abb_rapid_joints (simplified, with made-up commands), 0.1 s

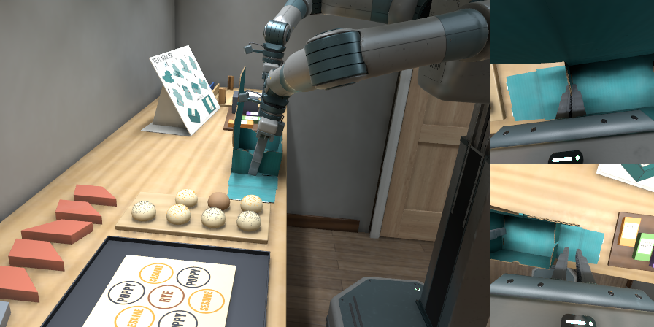R joints 96 36 -111 110 -97 68 -105, 588 -159 118, 11 4 -99, 1 -100 -4, 18. L joints 81 28 -107 105 64 -70 83, 601 108 17, 21 0 -98, -1 -100 0, 2. Torso joints 777. Base. Camera 582 1232 489, 4 -93 -37, -100 -6 5
T_ROB_R: MoveAbsJ [96.4,35.9,-111.2,109.8,-96.8,67.7,-105.2], v10, fine, tool0;
T_ROB_R: g_MoveTo 18.0;
T_ROB_L: MoveAbsJ [81.1,28.4,-106.8,104.6,63.6,-69.8,83.1], v10, fine, tool0;
T_ROB_L: g_MoveTo 2.4;
Set_torso [776.8];
Set_base [0.0,0.0,0.0];

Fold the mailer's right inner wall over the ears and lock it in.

T_ROB_R: MoveAbsJ [96.4,39.6,-114.0,105.9,-92.7,68.9,-115.8], v300, fine, tool0;
T_ROB_R: g_MoveTo 8.0;
T_ROB_L: MoveAbsJ [80.0,28.2,-107.4,103.6,63.0,-69.0,82.8], v100, fine, tool0;
T_ROB_L: g_MoveTo 0.0;
Set_torso [773.7];
Set_base [0.1,0.0,0.0];
